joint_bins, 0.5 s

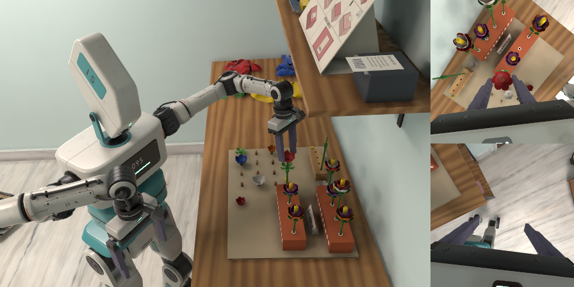R joints -31 137 57 105 132 -92 51, 384 -217 341, 0 0 -100, 0 -100 0, 128. L joints 116 72 -98 93 98 -98 10, 463 435 252, 14 -3 -99, -19 -98 0, 56. Torso joints 389. Base. Camera 945 -559 1164, -50 61 -61, 80 59 -8

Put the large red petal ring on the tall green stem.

128 128 128 128 128 128 128 255 124 130 127 131 126 133 129 106 128 128 128 128
